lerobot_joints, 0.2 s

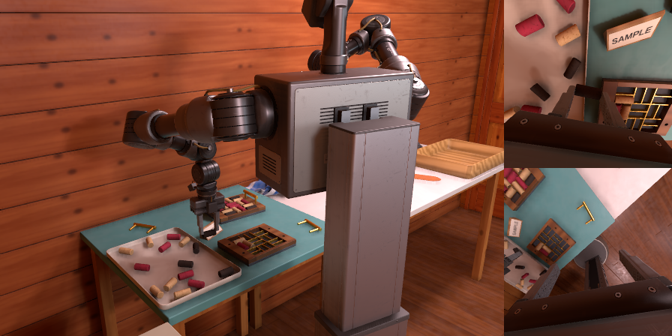R joints 120 26 -113 137 -65 12 -146, 381 -181 352, 0 0 -100, -27 -96 0, 110. L joints 78 27 -111 100 -65 -15 -14, 460 201 89, 0 0 -100, 8 -100 0, 47. Torso joints 915. Base. Camera -851 641 766, 86 -40 -32, -43 -90 -1
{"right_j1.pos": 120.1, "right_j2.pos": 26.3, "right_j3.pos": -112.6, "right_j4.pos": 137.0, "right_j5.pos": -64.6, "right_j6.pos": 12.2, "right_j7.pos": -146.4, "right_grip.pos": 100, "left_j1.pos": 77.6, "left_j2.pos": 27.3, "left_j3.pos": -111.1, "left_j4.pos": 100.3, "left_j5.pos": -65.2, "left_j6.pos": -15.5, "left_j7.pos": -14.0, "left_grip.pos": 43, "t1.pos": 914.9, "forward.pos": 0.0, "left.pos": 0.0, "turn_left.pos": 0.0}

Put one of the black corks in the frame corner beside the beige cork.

{"right_j1.pos": 120.1, "right_j2.pos": 26.3, "right_j3.pos": -112.6, "right_j4.pos": 137.0, "right_j5.pos": -64.6, "right_j6.pos": 12.2, "right_j7.pos": -146.4, "right_grip.pos": 100, "left_j1.pos": 75.8, "left_j2.pos": 18.2, "left_j3.pos": -108.5, "left_j4.pos": 94.7, "left_j5.pos": -68.1, "left_j6.pos": -15.2, "left_j7.pos": -2.1, "left_grip.pos": 34, "t1.pos": 915.0, "forward.pos": 0.0, "left.pos": 0.0, "turn_left.pos": 0.0}
